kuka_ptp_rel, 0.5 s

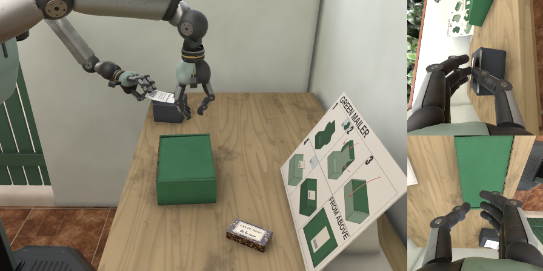R joints 119 -15 -140 51 -57 57 -28, 652 30 999, 0 1 -100, -99 -14 0, 17, tips 0 -18 145, 23 17 147, 0 17 147, -23 17 147. L joints 79 99 -137 105 37 34 75, 448 429 871, 78 -60 -17, -20 2 -98, 0, tips 0 2 141, 23 -20 147, 0 -11 144, -23 -20 146. Torso joints 676. Base. Camera 717 -919 1465, -3 87 -50, 100 4 0

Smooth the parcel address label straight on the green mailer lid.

R: PTP_REL {A1 -0.20, A2 -0.38, A3 -0.59, A4 -0.77, A5 0.14, A6 0.68, A7 -0.17}
R: GRIP(17.8)
L: PTP_REL {A1 -8.62, A2 11.68, A3 17.64, A4 13.70, A5 -11.79, A6 -3.12, A7 -2.43}
SET_torso({t1 -1.3})
